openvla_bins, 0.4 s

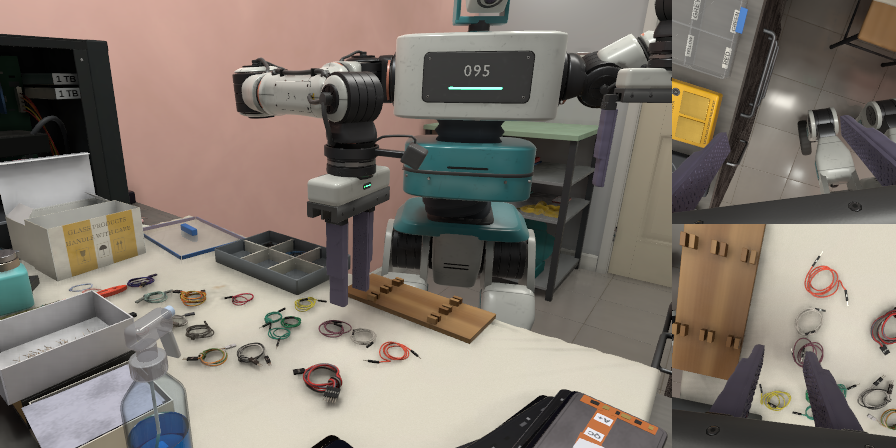R 20 91 629, 0 95 32, -57 26 -78, 45. L 488 -68 698, 0 95 31, -97 -7 23, 128. Camera 331, 0 -95 -31

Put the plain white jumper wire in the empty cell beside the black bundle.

148 138 96 128 128 128 91 128 128 128 128 128 128 255
